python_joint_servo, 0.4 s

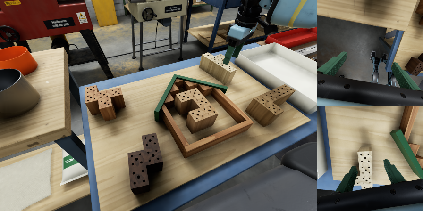R joints 143 52 -112 65 -76 89 -14, 602 -474 915, 0 0 -100, -40 92 0, 65. L joints 151 58 -90 117 115 -104 62, 417 270 1029, 0 0 -100, 0 -100 0, 110. Torso joints 320. Base. Head -20 49. Camera 215 -27 1218, 62 -23 -75, -34 -94 0
right.servo_j([2.490, 0.913, -1.962, 1.126, -1.329, 1.559, -0.242])
right.gripper.move(0.065)
left.servo_j([2.636, 1.012, -1.564, 2.043, 2.006, -1.821, 1.089])
left.gripper.move(0.110)
torso.move(0.320)
base.move(0.000, 0.000, 0.000)
head.move(-0.352, 0.851)

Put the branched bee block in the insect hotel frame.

right.servo_j([2.459, 0.887, -1.965, 1.044, -1.329, 1.546, -0.115])
